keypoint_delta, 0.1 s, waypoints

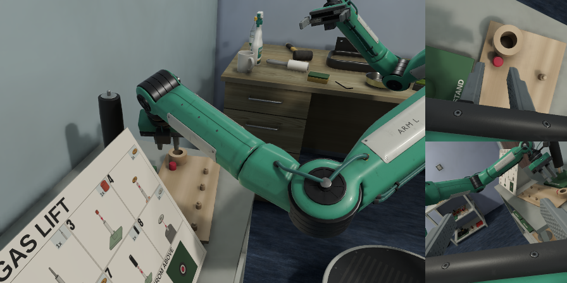R 341 201 1096, -48 7 -87, -82 31 48, 110. L -95 450 750, 1 88 48, 100 -1 0, 30. Camera 549, 2 50 86, 100 -4 0

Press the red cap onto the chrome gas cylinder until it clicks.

R500500500501500500500500500 L496542516522500489514500506
